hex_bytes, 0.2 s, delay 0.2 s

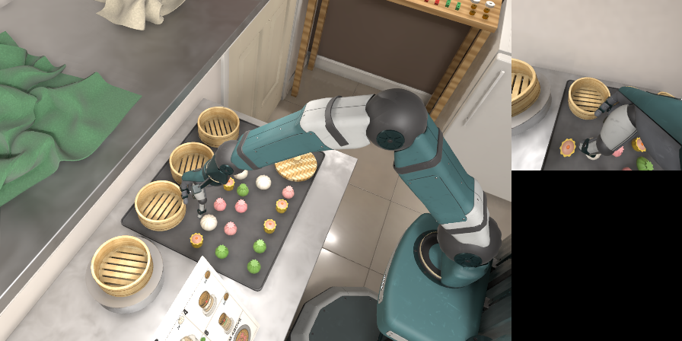R -105 893 524, -9 92 -37, -62 24 75, 34, tips 15 13 125, 15 80 126, 6 44 74. Base. Camera 1016, 5 81 59, 100 -7 0

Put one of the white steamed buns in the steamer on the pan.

74981E8EB7FB7E2800A16800800800800800800800800800800800800
